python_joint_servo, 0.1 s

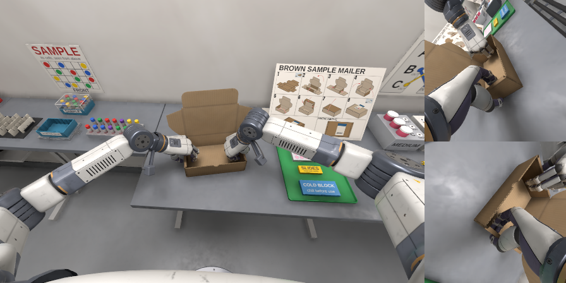R joints 61 29 -78 93 59 -72 -43, 550 -86 33, 36 -40 -84, -10 88 -46, 10, tips 14 37 121, 24 62 124, 6 61 123, -11 44 56, -22 42 51. L joints 35 46 -51 104 71 -51 -40, 513 127 38, 21 -6 -98, -25 96 -11, 29, tips 15 -24 125, 24 -69 125, 7 -69 125, -10 -40 65, -22 -39 60. Torso joints 712. Base. Head 3 50. Camera 124 4 619, 64 4 -77, 6 -100 0
right.servo_j([1.062, 0.499, -1.364, 1.623, 1.022, -1.248, -0.756])
right.gripper.move(0.010)
right.move_thumb(0.014, 0.037, 0.121)
right.move_index(0.024, 0.062, 0.124)
right.move_middle(0.006, 0.061, 0.123)
right.move_ring(-0.011, 0.044, 0.056)
right.move_little(-0.022, 0.042, 0.051)
left.servo_j([0.603, 0.794, -0.885, 1.816, 1.243, -0.889, -0.692])
left.gripper.move(0.029)
left.move_thumb(0.015, -0.024, 0.125)
left.move_index(0.024, -0.069, 0.125)
left.move_middle(0.007, -0.069, 0.125)
left.move_ring(-0.010, -0.040, 0.065)
left.move_little(-0.022, -0.039, 0.060)
torso.move(0.712)
base.move(0.000, 0.000, 0.000)
head.move(0.061, 0.878)

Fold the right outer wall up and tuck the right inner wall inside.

right.servo_j([1.033, 0.539, -1.318, 1.625, 1.091, -1.178, -0.808])
right.gripper.move(0.000)
right.move_thumb(0.014, 0.049, 0.118)
right.move_index(0.023, 0.056, 0.123)
right.move_middle(0.006, 0.055, 0.121)
right.move_little(-0.022, 0.041, 0.052)
left.servo_j([0.595, 0.788, -0.893, 1.793, 1.257, -0.887, -0.711])
left.move_thumb(0.015, -0.024, 0.124)
left.move_middle(0.007, -0.068, 0.125)
left.move_ring(-0.010, -0.040, 0.070)
left.move_little(-0.021, -0.039, 0.060)
